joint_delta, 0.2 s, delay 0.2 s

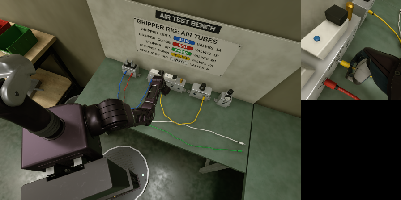R joints 9 21 32 70 -3 -75 106, 380 -511 30, 49 8 -87, -59 -70 -40, 0, tips 14 29 90, 16 45 91, 5 37 53, -9 36 47, -18 35 43. Torso joints 865. Base. Camera -177 -215 1046, 44 -16 -89, -32 -95 1

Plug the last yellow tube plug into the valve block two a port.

R515507496480499505499500t502513494i502489493m500500500r500500500l500500500 B500500500
